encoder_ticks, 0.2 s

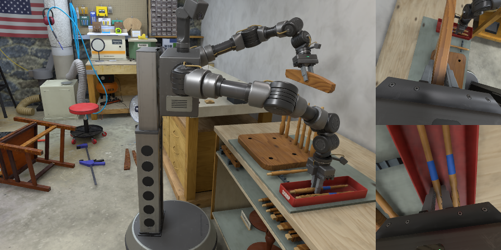R joints 91 30 -125 62 -59 16 -69, 621 -385 32, 0 -1 -100, 25 -97 1, 15. L joints 113 7 -94 52 -70 34 -108, 671 6 407, 14 -54 -83, -97 -25 0, 24. Torso joints 708. Base. Camera 110 -1376 680, -2 93 -36, 100 3 2
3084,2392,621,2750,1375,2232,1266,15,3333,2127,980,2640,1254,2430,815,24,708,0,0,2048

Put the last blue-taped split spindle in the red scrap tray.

3081,2390,620,2743,1376,2238,1263,30,3334,2127,980,2641,1254,2430,816,0,708,0,0,2048
